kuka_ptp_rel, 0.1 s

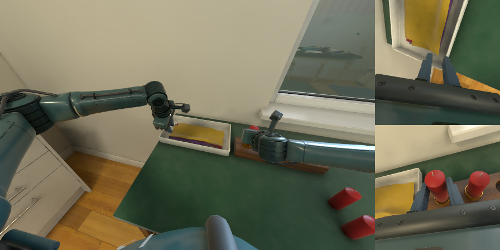R joints 89 43 -107 117 -162 73 -80, 563 -169 118, 86 -7 -50, -9 -100 -1, 34. L joints 88 43 -91 101 70 -75 -34, 546 174 109, 38 -4 -93, -92 7 -38, 21. Torso joints 314. Base. Camera 114 16 484, 77 15 -62, 19 -98 0

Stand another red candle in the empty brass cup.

R: PTP_REL {A1 -0.18, A2 -0.03, A3 -0.07, A4 -0.08, A5 -0.23, A6 -0.05, A7 0.12}
R: GRIP(28.0)
